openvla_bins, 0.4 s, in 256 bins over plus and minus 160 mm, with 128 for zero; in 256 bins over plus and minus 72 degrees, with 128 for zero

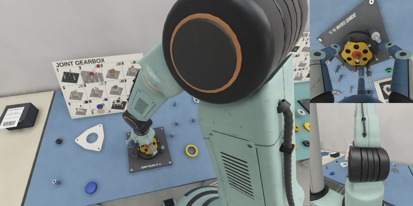R -44 182 663, 3 59 81, -65 -60 46, 94, tips 0 -55 146, 48 27 147, -48 27 147. Base. Camera 700, 0 -60 -80

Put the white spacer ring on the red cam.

140 81 101 129 130 132 138 128 136 128 120 123 128 136 123 128 128 128 128
